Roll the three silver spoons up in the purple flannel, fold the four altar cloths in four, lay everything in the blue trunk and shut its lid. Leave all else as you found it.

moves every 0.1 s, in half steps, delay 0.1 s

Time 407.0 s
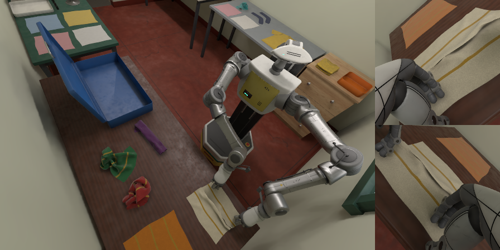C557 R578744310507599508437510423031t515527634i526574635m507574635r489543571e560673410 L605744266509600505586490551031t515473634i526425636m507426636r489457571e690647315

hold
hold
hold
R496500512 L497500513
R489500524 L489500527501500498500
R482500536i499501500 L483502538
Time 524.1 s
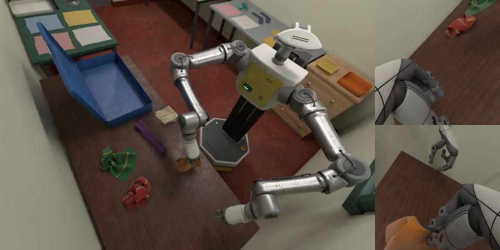C557 R532708331500600497526497403000t516537635i526551634m508555636r489547560e506650445 L572718266500600500597500524031t515473634i526426635m507425635r489457572e677640300

R485492544498528499500t502518494
R483494540498528499500t502518494
R482498539498528499500t502518494
R479498540498528499500t502518494
R476498540498528499500t502518494
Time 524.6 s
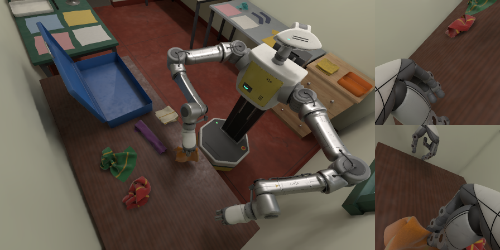C557 R528707341500600495500495400000t516537635i526551634m508555636r489547560e502653456 L572718266500600500597500524031t515473634i526426635m507425635r489457572e677640300

R475498539498530499500t502518494e492508529
R472500539498530499500t502518494e493508528
R472500539497530500500t502518494e494510531
R471500541497530500500t502518494
R471500541499530502500t502518494
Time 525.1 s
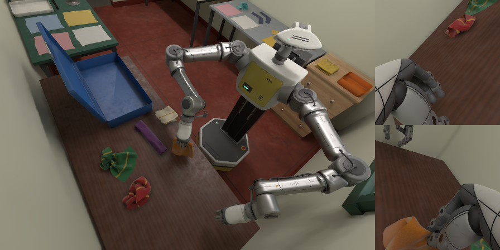C557 R520707351499600493473493404000t516537635i526551634m508555636r489547560e500655465 L572718266500600500597500524031t515473634i526426635m507425635r489457572e677640300

R469500539498530503500t502518494
R469500539498530503500t502518494
R469500539498530503500t502518494
R469502539499530502500t502518494
R470502538496528502500t502518494
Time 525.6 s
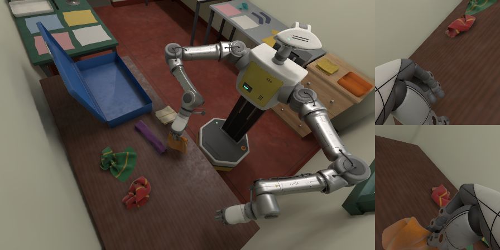C557 R512707360495599491448490415000t516537635i526551634m508555636r489547560e499658473 L572718266500600500597500524031t515473634i526426635m507425635r489457572e677640300

R470502538498528503500t502518494
R472502539498526503500t502518494e498502522
R473502537499524502500t502518494
R473504537498522503500t502518494
R476508537498520503500t502518494
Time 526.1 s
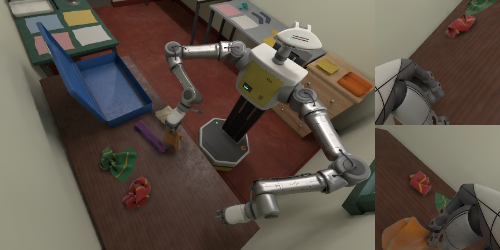C557 R504708370491599490430487430000t516537635i526551634m508555636r489547560e499660480 L572718266500600500597500524031t515473634i526426635m507425635r489457572e677640300

R476514537498520503500t502518494
R476520537499518502500t502518494
R483522528499514504500t502518494
R494522518498508506500t502518494
R501514508t502518494
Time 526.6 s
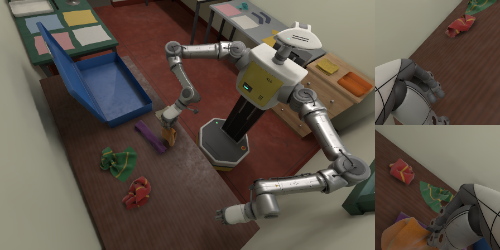C557 R498713378487599490420483442000t516537635i526550634m508555636r489547560e500664484 L572718267500600500597500524031t515473634i526426635m507425635r489457572e677640300

R502506504t502518495
Rt502518495
Rt502518494
Rt502518494
Rt502518494
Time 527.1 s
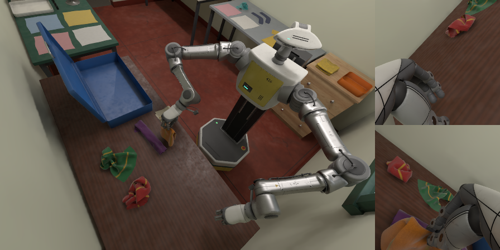C557 R498714378486598489420482442000t516538635i526551634m508555636r489547560e500665485 L572718266500600500597500524031t515473634i526426635m507425635r489457572e677640300

Rt502518494
R500500500t502518494
Rt502518494
Rt502518494
R500498503t502518494
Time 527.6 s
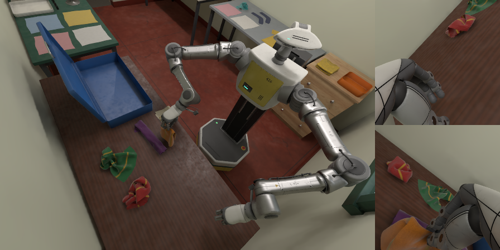C557 R498714378486598489420482442000t516537635i526551634m508555636r489547560e500665484 L572718266500600500597500524031t515473634i526426635m507425635r489457572e677640300

Rt502518494
Rt502518494
Rt502518494
Rt502518494
R502502504499500502500t502518494
R508510509495500506500t502518494
R516520512493500509500t502518494
R520524516491500511500t502518494e506526505
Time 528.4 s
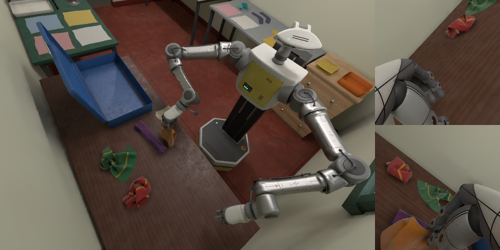C557 R499717379482597487421478443000t516537635i526550634m508555636r489547560e500668486 L572718266500600500597500524031t515473634i526426635m507425635r489457572e677640300

R520524516491500511500t502518494
R522524517491500511500t502518494
R524524519491500511500t502518494
R522524517491500511500t502518494
R520522516491500511500t502518494
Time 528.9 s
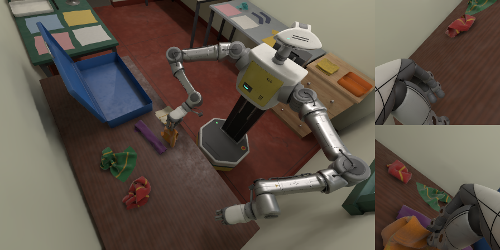C557 R504723383472594479424465445000t516537635i526550634m508555636r489547560e502676489 L572718266500600500597500524031t515473634i526426635m507425635r489457572e677640300

R520522516491500511500t502518494
R520524516493500512500t502518494
R520522516490500513500t502518494
R520522516490500513500t502518494e512530504
R520522516491500511500t502518494e512528504
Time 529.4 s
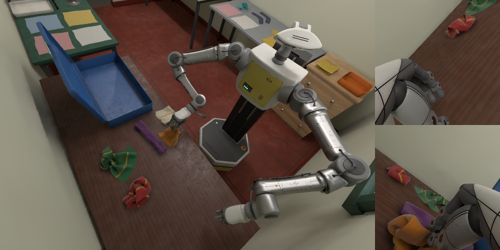C557 R509729386462588472428453448000t516537635i526550634m508555636r489547560e505685492 L572718266500600500597500524031t515473634i526426635m507425635r489457572e677640300

R520522516491500511500t502518494e513528503
R522522517491502511500t502518494e513530503
R520520516493500512500t502518494
R520520516493500512500t502518494
R520520516491500511500t502518494
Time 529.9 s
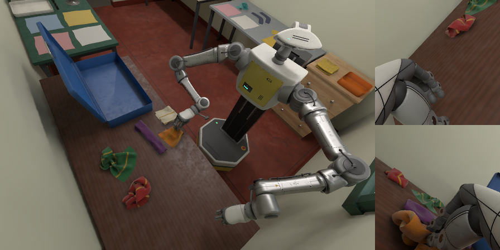C557 R514734390453582466434442452000t516537635i526550634m508554636r489547560e509692493 L572718266500600500597500524031t515473634i526426635m507425635r489457572e677640300

R520518516491500511500t502518494
R519518515493500509500t502518495
R519518515493500509500t502518495
R519516515493500509500t502519494
R520516516493498509500t502518494
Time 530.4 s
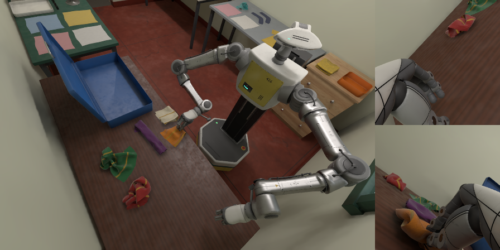C557 R519739393446574460440433457000t516538635i526551635m508555636r489547560e513699495 L572718266500600500597500524031t515473634i526426635m507425635r489457572e677640300

R520514516493498509500t502518494e509514502
R518514516493498509500t502518494
R517514514494498508500t502518494
R517512514495498506500t502518494
R517510514495500506500t502518494
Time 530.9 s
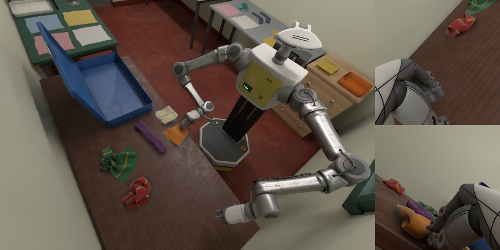C557 R523742396441567455446426460000t516537635i526551635m508554636r489547560e516703496 L572718266500600500597500524031t515473634i526426635m507425635r489457572e677640300

R517510514495500506500t502518494
R516510512495498506500t502518494
R514514514496498505500t502518494
R514516514496498505500t502517495
R514516514499498504500t502516495e506508499
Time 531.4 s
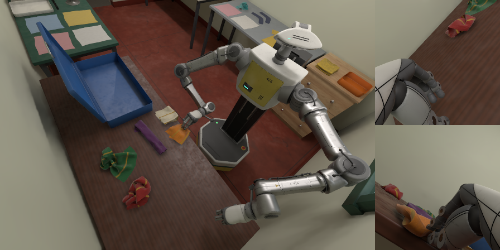C557 R527743399438561451451421463000t517541635i527553635m508558637r489547560e518707497 L573718266500600500597500524031t515473634i526426635m507425635r489457572e677640300

R513514513500498503500t502515495e502506497
R507512508500500500500t501514496
Rt502515495
Rt502516495
Rt502516494
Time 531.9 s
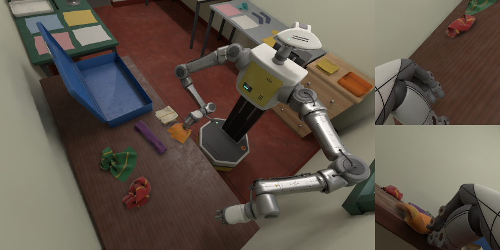C557 R529745400437560451452420463000t517539635i527553635m508557637r489547560e519708497 L572718266500600500597500524031t515473634i526426635m507425635r489457572e677640300

Rt502516494
Rt502516495
Rt502517495
Rt502516495i497493497r500499500
R500504500t501511497i498498499m499495497r500498504
R502506501t501506498i499503500m499499498r500499507
Rt500500499i500510501m499505499r500498509
R499506502t501504499i500506500m499501499r500499506
R499504502t500500499i500509499m499504500r500498504
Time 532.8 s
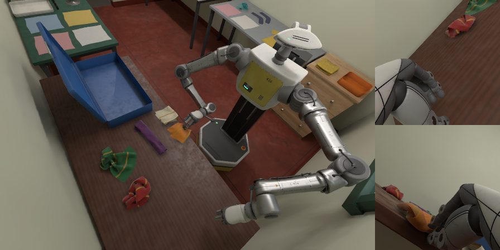C557 R529746400437560451452420463002t517541634i526559636m507560635r489544569e519708497 L572718266500600500597500524031t515473634i526426635m507425635r489457572e677640300

Ri499505498m500502500r500499502
R502500504t499495500i499506499m500506499
Rt499497500i500501500m500503499
R505500504t499494500i501503501m500505500
R505500504
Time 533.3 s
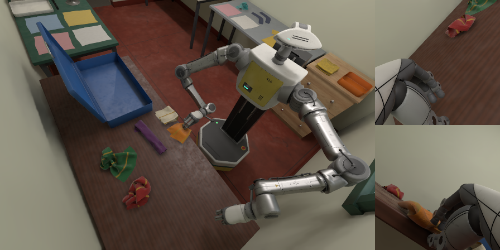C557 R529747401437560451452420463012t516537634i526565635m507565635r489543571e519709497 L572718266500600500597500524031t515473634i526426635m507425635r489457572e677640300

Rt499493500i500506500m500506500
R503500505t500497500i500503500m500502500
Rt499495500i500505500m500504500
R503498505t500498500i500502500
R506498505t499495500i500505500m500506500
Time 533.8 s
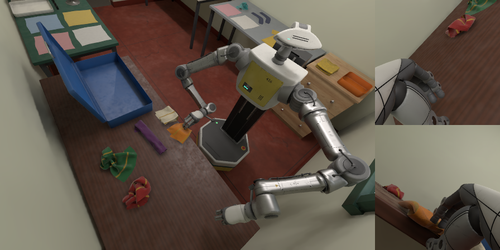C557 R530747401437561451452420463026t515530634i526572635m507572635r489543571e520709498 L572718266500600500597500524031t515473634i526426635m507425635r489457572e677640300

R507498508t499493500i500507500m500508500
R507498511500496500500t498490500i500510500m500510500
R509498517500492500500t499491500i500508500m500508500
R511496524500488500500
R512494530502486501500i500502500e489474524
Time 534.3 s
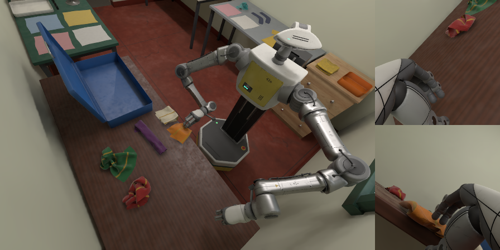C557 R532746405440561448454421461048t513519634i526583635m507583635r489543571e519707501 L572718266500600500597500524031t515473634i526426635m507425635r489457572e677640300

R515494532502484501500e485468526
R513496528500486500500e487472523
R508498516
R502498507
hold
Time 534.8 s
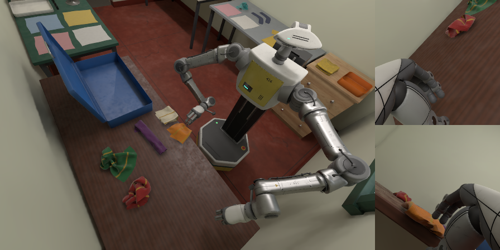C557 R535746410445561443458421456049t513518634i526583635m507584635r489543571e517702506 L572718267500600500597500524031t515473634i526426635m507425635r489457572e677640300

hold
R520494485500498500500t500502500i500498500m500498500 L487498513499504504500t500501500i500499500m500499500
R540488468t500505500 L477500523498508506500i500498500m500498500
R548484459500496500500t500501500i500499500m500499500e512530453 L471502528498510509500t500502500i500498500
R541482458t501503500i500497500m500497500e507524452 L471502528498510509500
R536480457500496500500t500501500i500499500m500499500e506520454 L468502528497510510500t500502500i500498500m500498500
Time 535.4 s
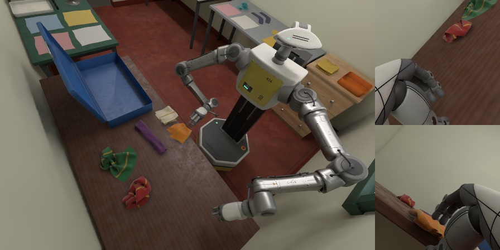C557 R542743403446561442459421455045t514521634i526582635m507582635r489543571e519708498 L567718270495600499598505519034t514475634i526424635m507424635r489457572e675642300

R535478459501496498500t500506500i499498500m500498500r500500499e507516455 L469502529499510512500
R529474457501496498500t500501500i500498500m500498500r500500501e505510455 L469502529499510512500
R524472453502496497500t500501500i500499500m500499500r500501500e503506454 L469504529499512512500
R519472446504496495500t500506499i500496500m500496500r500500499e500502449 L468504531500512513500
R514468440508494493500t500499500i500501500m500501500r499500500 L468504531499514514500
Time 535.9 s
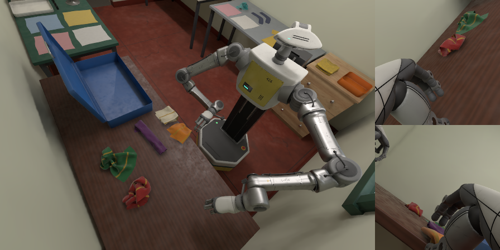C557 R550738391449563442459422452039t514524634i526579635m507579635r489544571e521711486 L558720277486599499599514509037t514476634i526422635m507422635r489457572e672646300

R507464439509494492500t500504500i500498500m500498500r500500499 L468502531499514514500
R500462442509496492500t499497500i500501500m500500501r500500501 L468504531499514514500
R491464450509496492500t500498500m500499500e483474456 L468504534500514516500
R485464458510494490500 L470506532500514516500
R478464467510494490500 L470504535500512513500
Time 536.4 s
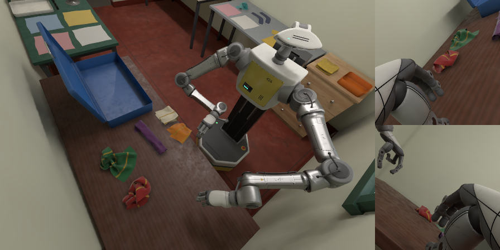C557 R550729375456571446455430444037t514524634i525578635m507577635r489543571e517706474 L549721285473596501596527496038t514476634i526422635m507422635r489457572e668650300

R473466476509494492500 L469506536500512513500
R466468481511496493500i500499500 L470508538500512513500
R462468480512496491500e470448496 L470508538503512512500
R459468481512496491500e467442500 L470510538503512512500
R455468483512494491500e468438505 L469510536503514512500
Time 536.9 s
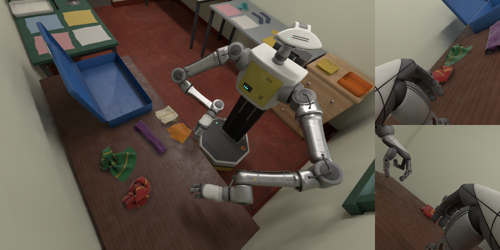C557 R542722369464580452453440435037t514524634i525577635m507577635r489543571e510694473 L541723294462592506591538486038t514476634i526422635m507422635r489457572e664658301

R451468484513494490500 L470512538501514511500
R446468488513496490500 L470512538503512512500
R441468491513496490500 L469514539503512512500
R437468493515494491500e473426522 L470514538503512512500
R428468497516494490500e475420526 L471514541503512512500
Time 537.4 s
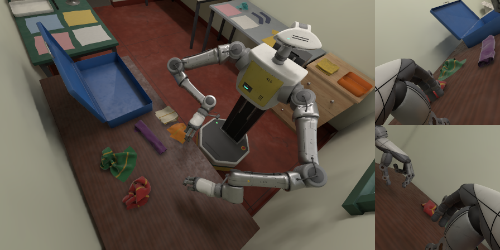C557 R528715365474588461451453426037t514524634i525577635m507577635r489543571e503677477 L532727303454588513584548477038t514476634i526422635m507422635r489457572e659675304

R428472501515496491500e479430530 L473514537503512512500
R453480504508498493500e488456521 L483510525
Re495484509
R500496503500500500500
hold
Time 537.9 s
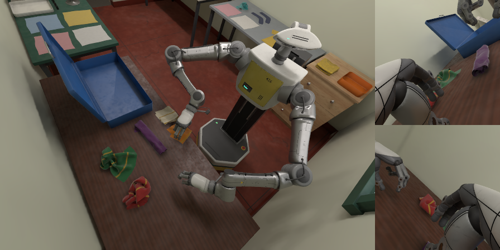C557 R517710365480593468451462421037t514524634i525577635m507577635r489543571e500667481 L527730309449584518579554472038t514476634i526422635m507422635r489457572e656682307

hold
B505499500
B513498500
B524498500
B532497501
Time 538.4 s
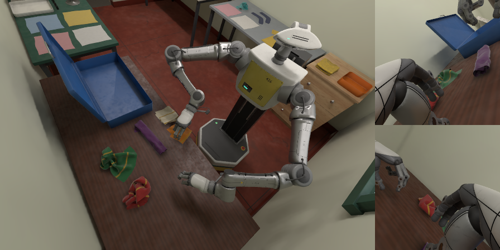C557 R515710364480592468451462422037t514524634i525577635m507577635r489543571e496667478 L525729308449584517579554472038t514476634i526422635m507422635r489457572e652683305

B540496501
L500498503 B546495501
B549494500
B551494501
B551495501
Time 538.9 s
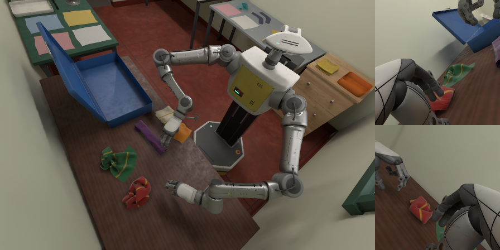C557 R496710350480593468451462421037t514524634i525577635m507577635r489543571e477667464 L506730294449584518580554473038t514476634i526422635m507422635r489457572e633682291

B548495501
B544495500
B538496501
B531497500
B522497500
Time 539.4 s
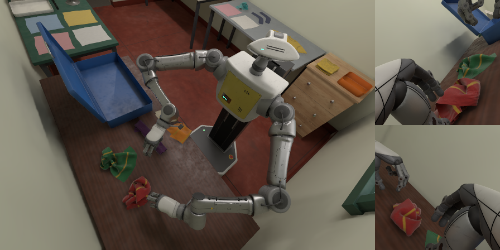C557 R477710336480593468451462421037t514524634i525577635m507577635r489543571e459667451 L488730280449584518580554473038t514476634i526422635m507422635r489457572e616682278

B512498500
hold
hold
hold
hold
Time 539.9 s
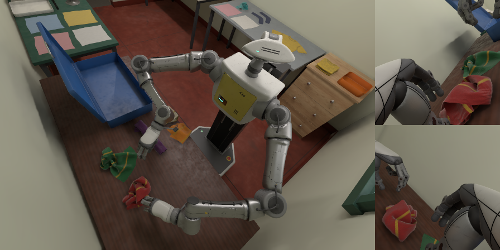C557 R474710334480592468451462421037t514524634i525577635m507577635r489543571e456667450 L484729278449584517580554473038t514476634i526422635m507422635r489457572e614682276

hold
hold
hold
hold
L499506507504504511500t500498500i500501500m500501500
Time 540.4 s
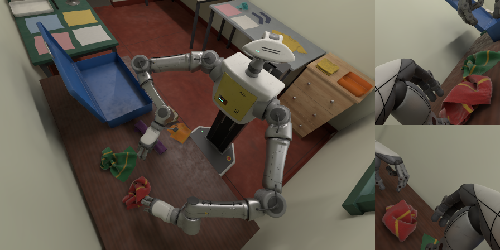C557 R474710333480593468451462421037t514524634i525577635m507577635r489543571e456667449 L484730277449584517580554473038t514476634i526422635m507422635r489457572e613682276

L495516509508506522500t500494499i500503499m500503499r500500498
L494522511510506526500t500499500i500501500m500501500r500500499
L495516509507506523500t500497500i500504500m500504500r500500501
L494514511506504518500t500499500i499500500m500501500r500500501
L491512511506502512500t500494499i499503499m500503499r500500498
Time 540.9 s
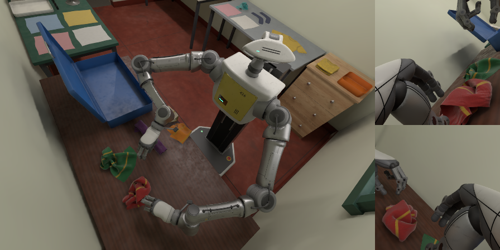C557 R474710333480593468451462421037t514524634i525577635m507577635r489543571e456667449 L482733279436573525568569473031t515473634i526425635m507425635r489457571e612700286

L489510511t500499500i500502500m500502500r500500499
L487506513500500503500t500499500i500501500m500501500
L486504512t500496499i500502500m500502500r500500499
L485504509t500501501i500501501m500501501r500500501
L483504509t500499500i501500500m500501500
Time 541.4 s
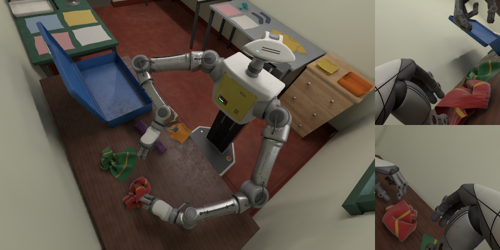C557 R474710333480593468451462421037t514524634i525577635m507577635r489543571e456667449 L479736282433569527564572474024t516468633i525428635m507428635r489457570e608704289

L481502511t499503501
L481502508
L482500506m500499500
L489500507
hold
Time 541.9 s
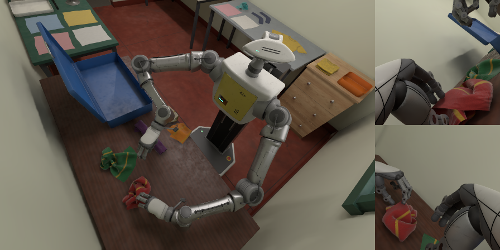C557 R474710333480593468451462421037t514524634i525577635m507577635r489543571e456667449 L473737284433569527564572474027t515471634i526427635m507428635r489457571e603704291

L502496501
hold
Lt500498500m500501501
Li499499500m500499500
L499496502t501494499i499501500m500502499r500500499
L499494502t500499500i500500501m500502500r500500501
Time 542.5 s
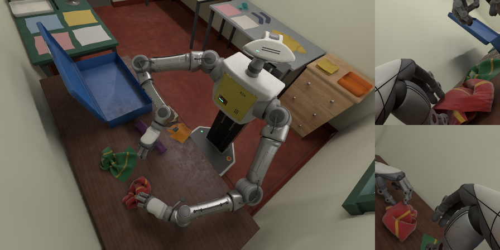C557 R474710333480593468451462421037t514524634i525577635m507577635r489543571e456667449 L473737284433569527564572474025t515468634i525427635m507428635r489457571e602704291

L498494503t501497500i500503500m500504500
L499494502i500504500m500504500r500500501
L499494502t501496500i500505500m500505500
L499494502i500504500m500504500
Lt501496500i500504500m500504500
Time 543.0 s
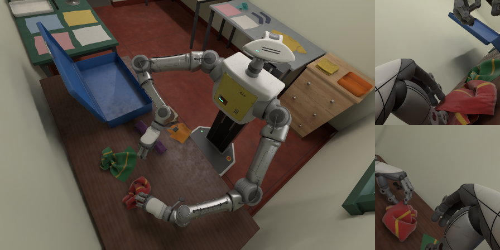C557 R474710333480593468451462421037t514524634i525577635m507577635r489543571e456667449 L472736284433569527564572474014t516464634i526432635m507434635r489457572e602703291

L498496503i500505500m500503500
L498494503t501497500m500504500
Lt500499500m500501500
L500494503t500496499i500502499m500502499r500500499
L500494503t501492498i499504499m500503499r500500497e490492497
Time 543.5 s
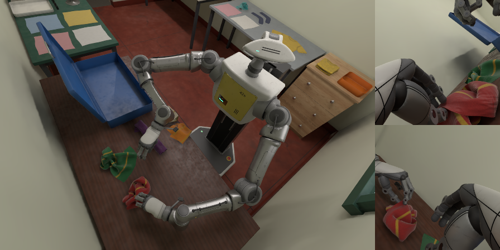C557 R474710333480593468451462421037t514524634i525577635m507577635r489543571e456667449 L471735284433569527564572474006t517460634i526438635m507438635r489457572e601703291

L500494503t501489496i499504498m499505498
Lt500492498r500500497
Lt500495498i500503499r500500497
Lt500496499r500500497
Lt500496498r500500497
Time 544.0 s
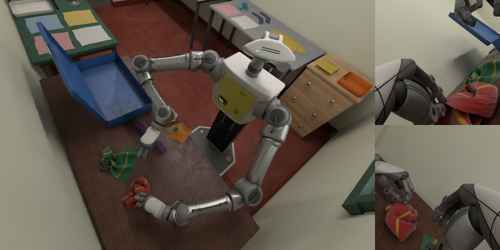C557 R474710333480593468451462421037t514524634i525577635m507577635r489543571e456667449 L471735284433569527564572474000t518453632i525440634m506442633r489457567e601702290

Lt500496498r500499497
Lt500496498r500499497
Lt500495499m500502500r500499497
Lt500495499r500499497
Lt500495498
Lt500495498m500502499r500499499
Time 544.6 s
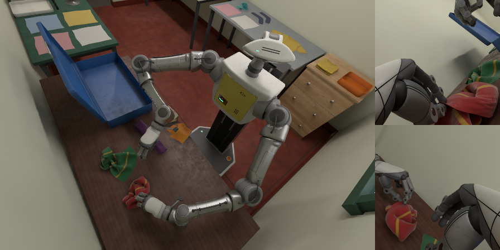C557 R474710333480593468451462421037t514524634i525577635m507577635r489543571e456667449 L471735284433569527564572474000t518453632i525440634m506442634r489454561e601702290

Lt500495498i499504499r500498499
Lt500495498
Lt500495498
Rt500499500i500502500m500502500 L502494501t500495498
R505498504500498500500 L503482502t500495498
R508496503499496502500t500498500i500503500m500502500 L504468501500498497500t500495498
R509494505499494502500t500498500m500502500 L507460501498494496500t500494498
R511492506499492502500t500498500i500502500m500502500 L508458499498492496500t500494498
